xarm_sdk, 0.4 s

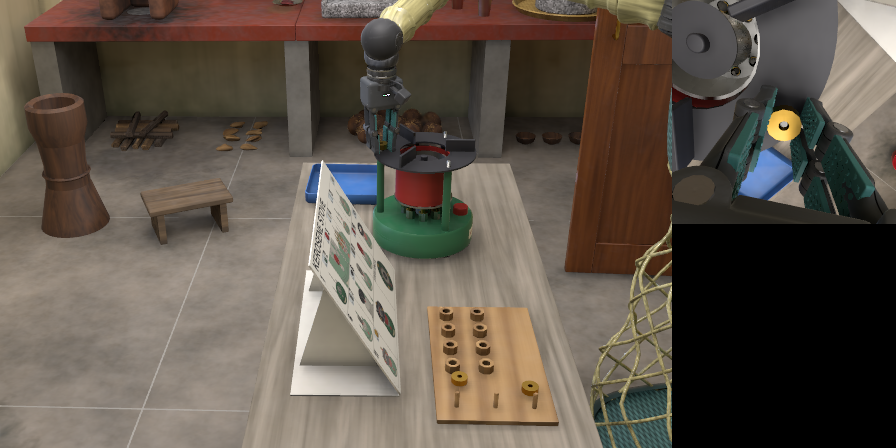R 752 -265 239, 0 0 -100, 99 16 0, 25. Camera 1159 1412 943, -16 -87 -47, -98 19 -2
arm.set_servo_cartesian([751.9, -264.7, 239.2, -179.8, 0.1, 99.1])
arm.set_gripper_position(192)

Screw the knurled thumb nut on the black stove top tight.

arm.set_servo_cartesian([752.5, -264.2, 238.8, -179.8, 0.1, 98.9])
arm.set_gripper_position(269)
